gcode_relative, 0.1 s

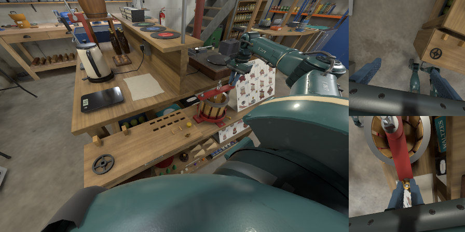R 392 -661 209, 0 0 -100, 100 -10 0, 15. L 482 332 409, 0 0 -100, 0 -100 0, 110. Base. Head -35 46. Camera 95 -46 557, 56 -40 -72, -58 -82 0

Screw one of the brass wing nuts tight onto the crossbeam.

T1 G91 G1 X0.0 Y0.0 Z0.0 A-0.1 B0.1 C-12.4 S0.0
